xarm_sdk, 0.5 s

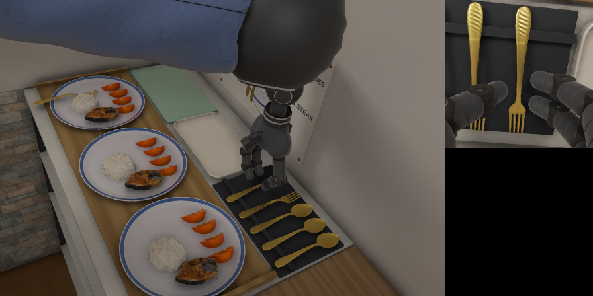R 702 -639 54, 0 0 -100, 43 90 0, 24, tips 0 -24 176, 15 22 178, -15 22 178. Base. Camera -2 -874 771, 67 34 -66, 54 -84 12
arm.set_servo_cartesian([702.4, -638.6, 53.8, 179.9, 0.1, 154.6])
arm.set_gripper_position(133)
arm.move_thumb(0.0, -24.1, 176.3)
arm.move_index(15.2, 22.0, 178.0)
arm.move_middle(-15.2, 22.4, 178.1)
base.move(0.0, 0.0, 0.0)

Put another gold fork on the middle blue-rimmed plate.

arm.set_servo_cartesian([704.3, -638.6, 24.8, 179.9, 0.0, 155.1])
arm.set_gripper_position(78)
arm.move_thumb(0.0, -19.2, 175.8)
arm.move_index(15.2, 17.3, 177.5)
arm.move_middle(-15.2, 17.7, 177.7)
